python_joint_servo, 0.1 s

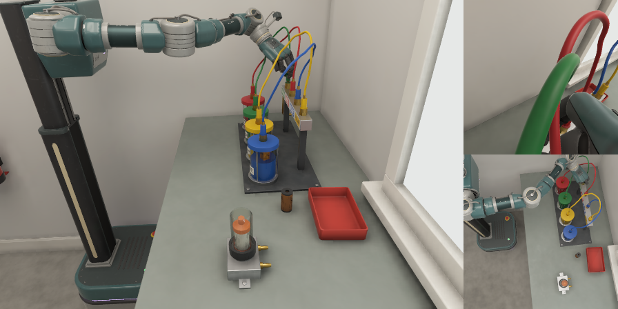R joints 85 -3 -84 46 37 -89 116, 750 40 1043, 32 12 -94, 49 -87 6, 8, tips 15 35 124, 25 57 126, 6 59 125, -10 41 57, -21 41 51. Torso joints 743. Base. Camera 539 -1080 1356, 0 87 -49, 100 -2 -5
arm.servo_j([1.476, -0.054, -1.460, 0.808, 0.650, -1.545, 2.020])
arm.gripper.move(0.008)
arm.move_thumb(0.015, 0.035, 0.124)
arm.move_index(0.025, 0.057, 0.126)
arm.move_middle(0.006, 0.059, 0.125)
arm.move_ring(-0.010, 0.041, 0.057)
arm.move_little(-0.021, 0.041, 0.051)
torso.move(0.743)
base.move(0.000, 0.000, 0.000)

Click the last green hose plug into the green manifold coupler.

arm.servo_j([1.458, -0.060, -1.464, 0.798, 0.645, -1.532, 2.026])
arm.gripper.move(0.000)
arm.move_thumb(0.018, 0.059, 0.114)
arm.move_index(0.021, 0.045, 0.121)
arm.move_middle(0.005, 0.046, 0.119)
arm.move_ring(-0.011, 0.042, 0.056)
